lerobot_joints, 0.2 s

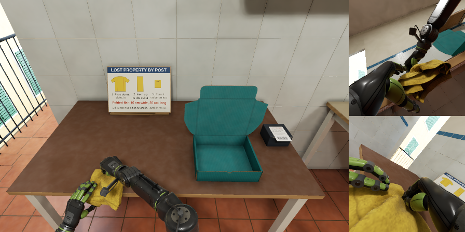R joints 81 25 -97 71 97 -11 -12, 650 15 819, 32 38 -87, 56 66 49, 0, tips 14 50 121, 22 51 126, 3 48 125, -13 47 122, -28 49 109. L joints 29 31 -67 94 -94 -46 130, 548 43 792, 89 -36 -27, -25 10 -96, 96, tips 15 12 123, 21 -105 125, 4 -106 126, -13 -106 122, -28 -103 103. Torso joints 294. Base. Camera 86 -319 1572, 80 1 -60, 1 -100 -1
{"right_j1.pos": 80.9, "right_j2.pos": 24.9, "right_j3.pos": -96.6, "right_j4.pos": 71.3, "right_j5.pos": 96.8, "right_j6.pos": -11.1, "right_j7.pos": -11.9, "right_grip.pos": 0, "right_thumb_x.pos": 13.9, "right_thumb_y.pos": 50.0, "right_thumb_z.pos": 121.2, "right_index_x.pos": 22.0, "right_index_y.pos": 51.3, "right_index_z.pos": 125.7, "right_middle_x.pos": 3.5, "right_middle_y.pos": 47.8, "right_middle_z.pos": 124.7, "right_ring_x.pos": -12.8, "right_ring_y.pos": 46.7, "right_ring_z.pos": 121.9, "right_little_x.pos": -27.8, "right_little_y.pos": 48.7, "right_little_z.pos": 109.4, "left_j1.pos": 29.1, "left_j2.pos": 31.3, "left_j3.pos": -66.6, "left_j4.pos": 94.1, "left_j5.pos": -93.5, "left_j6.pos": -45.7, "left_j7.pos": 129.5, "left_grip.pos": 100, "left_thumb_x.pos": 14.9, "left_thumb_y.pos": 12.0, "left_thumb_z.pos": 122.8, "left_index_x.pos": 21.2, "left_index_y.pos": -104.7, "left_index_z.pos": 124.6, "left_middle_x.pos": 4.2, "left_middle_y.pos": -106.5, "left_middle_z.pos": 125.6, "left_ring_x.pos": -12.9, "left_ring_y.pos": -106.3, "left_ring_z.pos": 121.6, "left_little_x.pos": -28.0, "left_little_y.pos": -103.0, "left_little_z.pos": 103.0, "t1.pos": 294.0, "forward.pos": 0.0, "left.pos": 0.0, "turn_left.pos": 0.0}

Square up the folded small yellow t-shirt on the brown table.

{"right_j1.pos": 80.8, "right_j2.pos": 24.9, "right_j3.pos": -96.6, "right_j4.pos": 71.2, "right_j5.pos": 96.8, "right_j6.pos": -11.2, "right_j7.pos": -12.1, "right_grip.pos": 0, "right_thumb_x.pos": 20.9, "right_thumb_y.pos": 83.7, "right_thumb_z.pos": 97.9, "right_index_x.pos": 18.8, "right_index_y.pos": 25.7, "right_index_z.pos": 111.7, "right_middle_x.pos": 5.1, "right_middle_y.pos": 36.6, "right_middle_z.pos": 118.1, "right_ring_x.pos": -12.8, "right_ring_y.pos": 46.6, "right_ring_z.pos": 121.9, "right_little_x.pos": -27.7, "right_little_y.pos": 48.7, "right_little_z.pos": 109.4, "left_j1.pos": 29.0, "left_j2.pos": 31.3, "left_j3.pos": -66.5, "left_j4.pos": 94.3, "left_j5.pos": -93.3, "left_j6.pos": -45.6, "left_j7.pos": 129.2, "left_grip.pos": 95, "left_thumb_x.pos": 14.9, "left_thumb_y.pos": 5.0, "left_thumb_z.pos": 124.8, "left_index_x.pos": 21.2, "left_index_y.pos": -99.7, "left_index_z.pos": 125.6, "left_middle_x.pos": 4.2, "left_middle_y.pos": -102.0, "left_middle_z.pos": 125.6, "left_ring_x.pos": -12.9, "left_ring_y.pos": -101.0, "left_ring_z.pos": 121.6, "left_little_x.pos": -28.0, "left_little_y.pos": -99.0, "left_little_z.pos": 105.0, "t1.pos": 293.9, "forward.pos": -0.1, "left.pos": 0.0, "turn_left.pos": 0.0}
